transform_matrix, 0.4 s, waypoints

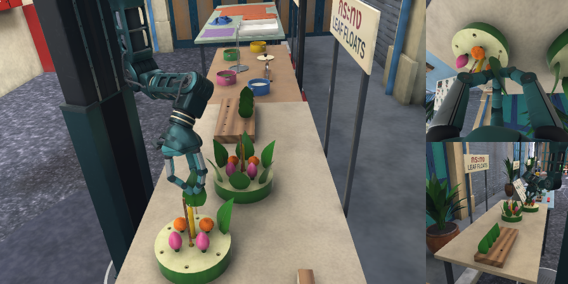R 340 -214 134, 30 -24 -92, 64 77 0, 4, tips 0 -10 151, 12 7 152, -6 4 152. Base. Camera 690 -760 629, -40 77 -50, 90 42 -8
matrix: -0.711 0.638 0.298 0.340 0.589 0.770 -0.244 -0.214 -0.385 0.002 -0.923 0.134; gripper: 0.004; thumb: 0.000 -0.010 0.151; index: 0.012 0.007 0.152; middle: -0.006 0.004 0.152
base: 0.000 0.000 0.000

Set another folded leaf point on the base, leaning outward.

matrix: -0.709 0.638 0.301 0.340 0.590 0.770 -0.243 -0.214 -0.387 0.005 -0.922 0.122; gripper: 0.000; thumb: 0.001 -0.008 0.150; index: -0.003 0.001 0.144; middle: 0.006 0.003 0.146
